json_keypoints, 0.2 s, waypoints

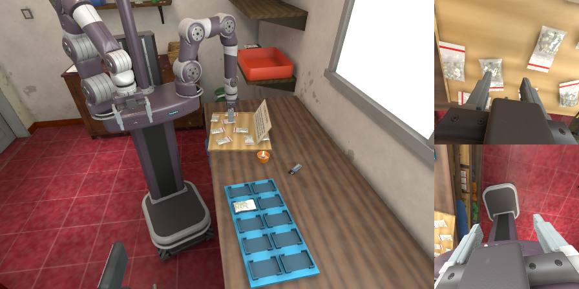R 261 -98 323, 0 0 -100, 0 -100 0, 94. L 29 431 63, 0 0 -100, 86 -50 0, 54. Base. Camera 1075 -141 785, -72 33 -61, 44 90 -4
{"right": {"points": [261.2, -97.9, 443.5, 260.9, -41.0, 323.4, 260.9, -155.0, 323.5]}, "left": {"points": [28.9, 431.5, 183.3, 61.0, 412.4, 63.4, -2.8, 449.7, 63.2]}, "base": [0.0, 0.0, 0.000]}

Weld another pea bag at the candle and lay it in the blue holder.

{"right": {"points": [261.0, -97.5, 443.7, 260.9, -40.6, 323.7, 260.9, -154.6, 323.8]}, "left": {"points": [-23.3, 458.1, 183.9, 8.2, 438.6, 63.9, -55.0, 477.0, 63.8]}}
